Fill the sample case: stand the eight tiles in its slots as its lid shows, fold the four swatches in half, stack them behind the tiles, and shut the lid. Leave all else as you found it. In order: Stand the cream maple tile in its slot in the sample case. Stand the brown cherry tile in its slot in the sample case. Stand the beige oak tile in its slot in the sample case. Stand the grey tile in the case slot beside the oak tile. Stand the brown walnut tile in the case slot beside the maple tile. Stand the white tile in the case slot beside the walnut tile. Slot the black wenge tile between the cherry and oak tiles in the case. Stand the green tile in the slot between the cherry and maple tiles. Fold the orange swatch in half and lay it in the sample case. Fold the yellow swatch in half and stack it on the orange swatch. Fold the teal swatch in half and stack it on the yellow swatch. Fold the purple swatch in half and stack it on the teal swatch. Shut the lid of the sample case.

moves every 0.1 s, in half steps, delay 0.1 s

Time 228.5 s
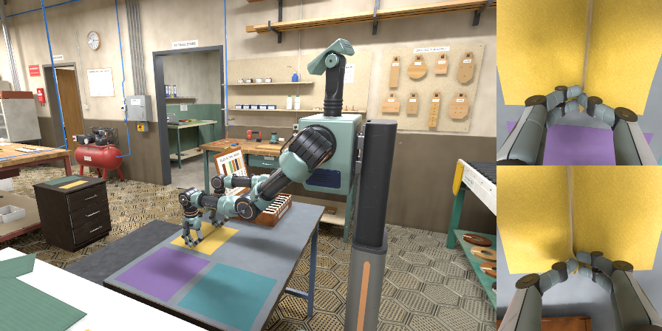C514 R461662578495600494409498542000t500490640i512504642m488505641e540592560 L439662530501600508590502457000t500505640i512496643m488493643e504594482

Rt500510497m500493498 Lt500491496i500509496m500508497
Rt500511495i500490496m500491497 Lt500493497i500507497m500507498
Lt500496499i500505499m500505499
Rt500509496i500492497m500494498 Lt500498499i500504499m500503499
Rt500501500i500502500m500503501 Lt500505502i500496501m500497501
Rt500491504i500513503m500513504 Lt500512504i500488502m500490503
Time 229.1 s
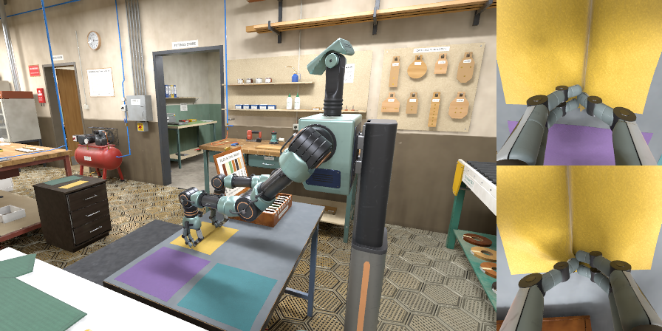C514 R461662578495600494409498542000t500491641i512503643m488504642e540592560 L439662530501600508590503457000t500506641i512496644m488493643e505594482

Rt500488504i500516503m500516504 Lt500515504i500485502m500487503
Rt500486505i500517503m500518505 Lt500515504i500487502m500485504
Rt500487504i500514502m500517504 Lt500515504i500490502m500485504
Rt500488504i500511502m500516504 Lt500513504i500496501m500487504
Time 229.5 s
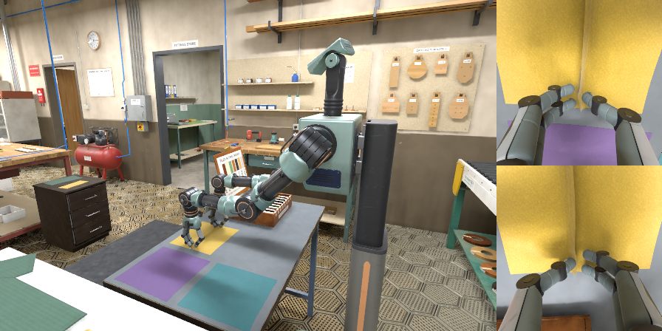C514 R461662578494600495409497542014t500484643i512518646m488514645e540592560 L439661530501600508590503457014t500515643i512482646m488486645e505594482

Rt500488503i500503500m500514503 Lt500513503i500499500m500488503
Rt500488504i500498500m500513503 Lt500512503i500501500m500489503
Lt500512503m500489503
Rt500499501i500497499m500501501 Lt500511503
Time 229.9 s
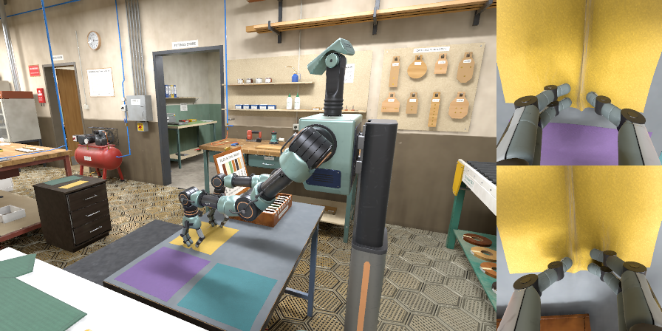C514 R461661579494600495409497542025t500480645i512523647m488522646e540592560 L439661530501600508590503458023t500520644i512479647m488480646e504594482

Rt500506498i500495498m500493498 Lt500502501i500502499m500498501
Rt500510497i500493498m500490498 Lt500496499i500505498m500503499
Rt500509497 Lt500492498i500507498m500506498
R507504498t500495502i500502502m500498501 L505506497
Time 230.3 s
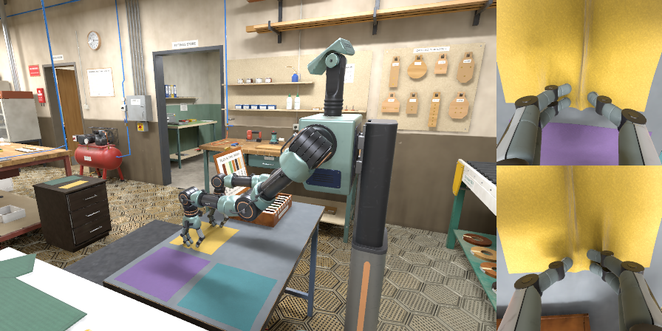C514 R461661579494600495409497542016t500486643i512517645m488522646e540592560 L439661530501600508590503458022t500520644i512482646m488480646e504594482

R509498497i500504502m500498501 L505498497t500492498i500504499m500507499
R508492496 L505492497t500496499
R508486496i500502500 L505484497t500507503i500494502m500497502
R505484497t500492500i500507500m500504500 L503480499t500514503i500487502m500488502
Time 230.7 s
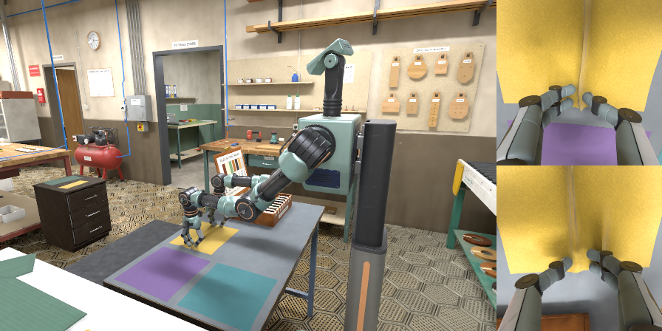C514 R461661578495600494409498542023t500480646i512519647m488521647e541593559 L439661530501600508590502457009t500513643i512487645m488486645e505595482

R504486499t500493500m500506500 L503484499
R502490501 L503490499m500493500
hold
R502496501
